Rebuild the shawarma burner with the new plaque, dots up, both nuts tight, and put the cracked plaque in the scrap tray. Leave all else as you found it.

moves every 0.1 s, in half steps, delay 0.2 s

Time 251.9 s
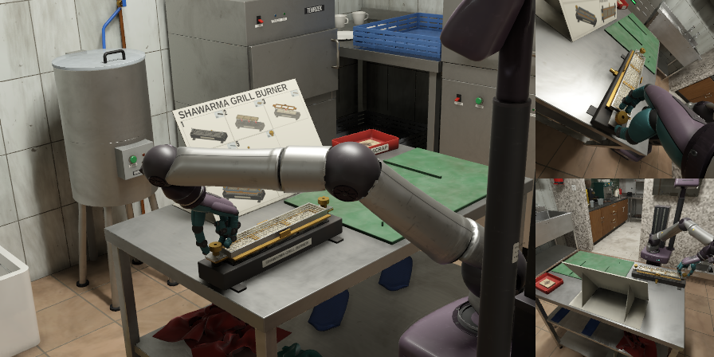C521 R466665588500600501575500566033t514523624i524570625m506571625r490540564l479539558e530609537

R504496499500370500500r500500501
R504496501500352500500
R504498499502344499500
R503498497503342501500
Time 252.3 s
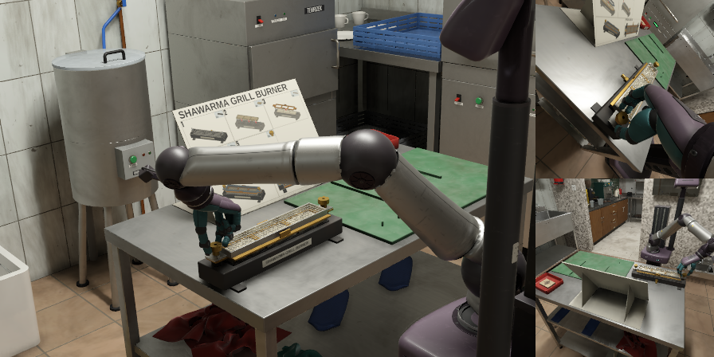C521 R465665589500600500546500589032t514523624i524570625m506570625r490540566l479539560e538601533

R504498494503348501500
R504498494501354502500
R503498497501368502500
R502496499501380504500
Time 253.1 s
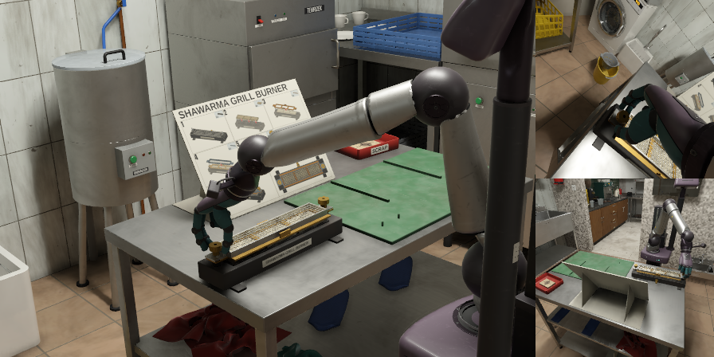C521 R466666588502600499415502553032t514523624i524570625m506570625r490540566l479539560e568581550

R501494504499392504500t499500500
R501494502499382503500t499500500
R501494502497370503500
R501494502497358503500
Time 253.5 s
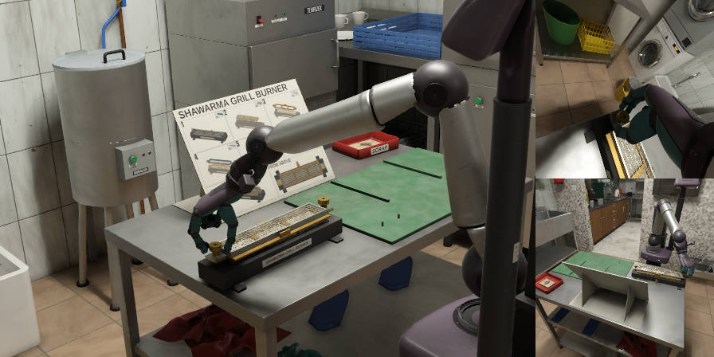C521 R466665588502600501400502502031t515524624i524570625m506570625r490540566l479539560e570582562

R501494502497350503500e423572609
R503496501496344501500
R503498501496342501500t500504500i500495500m500496500
R503498503496342499500
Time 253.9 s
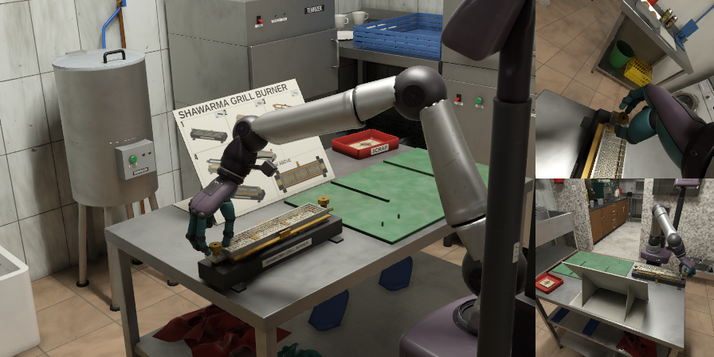C521 R466665588501600502423502436031t515524624i524570625m506570625r490540566l479539560e564589578

R504500505497360499500t500499500i500495500m500496500
R505500502497404499500t500498500i500495500m500496500
R505500502499448498500i500495500m500496500
R505498502499478498500i500495500m500496500
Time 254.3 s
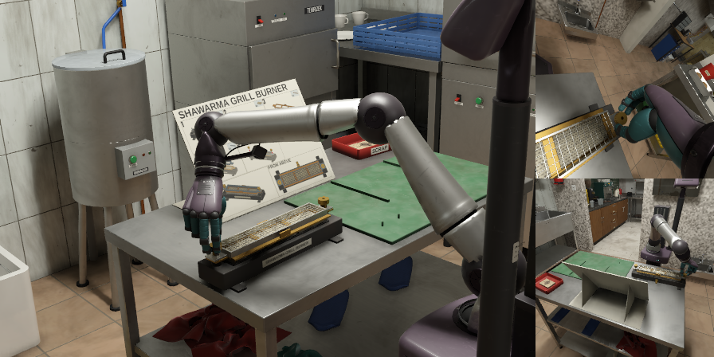C521 R465665588499600501494501400025t515525624i524565625m506566625r490540566l479539560e547604589

R503498501499508498500i500501500m500496500
R503500501500554500500t500503500i499498500m501500500
R503500501500600500500t500507499i499496499m500498499r500500499l500500499e579424484
R504498501500632500500t501512498i499493498m500496498r500500497l500500497
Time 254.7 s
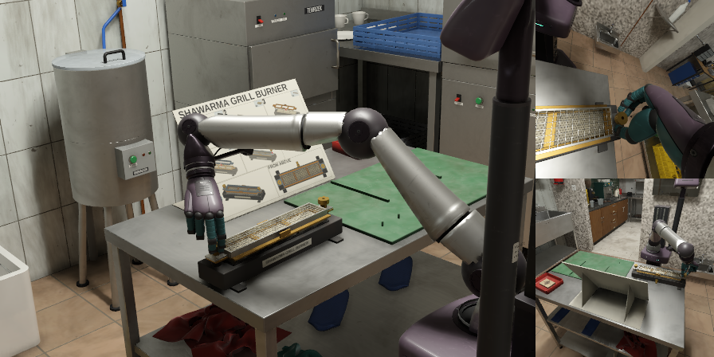C521 R466665588500600500516500401024t515524624i524562626m506562625r490540566l479539560e542609589

R504498501498646501500t501513496i499492497m499494497l501500497
R503498501499652503500t502512497r500500497
R505496502499654503500t503514497i499492498m500493498r500500497l501501497
R505496502501654502500
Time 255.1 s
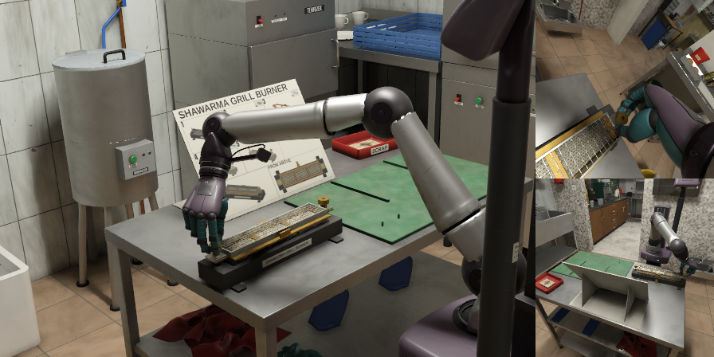C521 R465665588501600501460501408019t514528624i524561625m506562625r490540563l479539557e554597586

R505496502501648504500r500500497l500500498
R504498501501634504500m500492497r500501497l500500498
R506498500501622504500
R506498500499612504500
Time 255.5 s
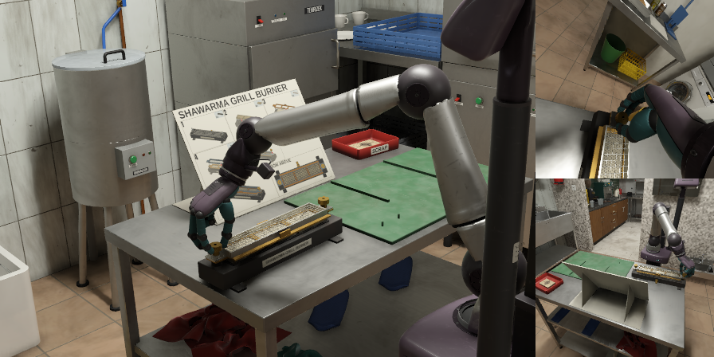C521 R465665588502600501406502465018t514528624i525561626m506562625r490540560l479540554e567585571

R506498498501606504500t504512497i498491497r499501498l500501499
R504498499501602504500
R504498499501606502500
R504498499501612502500r500501499l500501499e458514413
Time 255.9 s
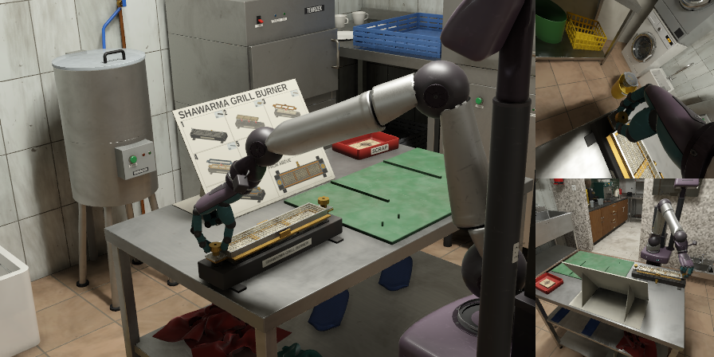C521 R466665589501600500404501527018t514529624i525561626m507562626r490541558l479540553e570581557

R504496499503622501500
R504496499503632501500
R504496499504642501500
R503496497504648501500
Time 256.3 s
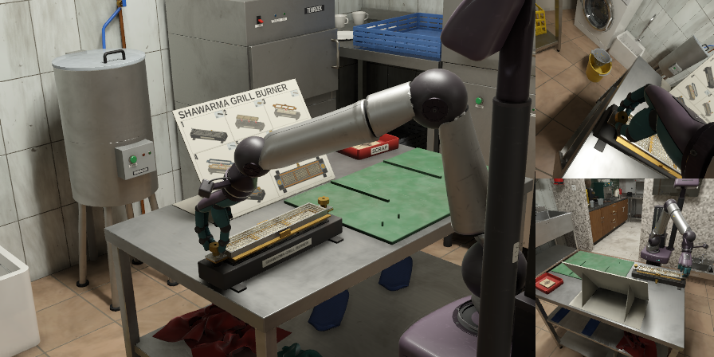C521 R466665589500600499433501575018t515529624i525561626m507562625r490542556l478541551e565583545

R501496497504652499500
R501496497502652499500
R501498497502646499500
R502498495502616499500
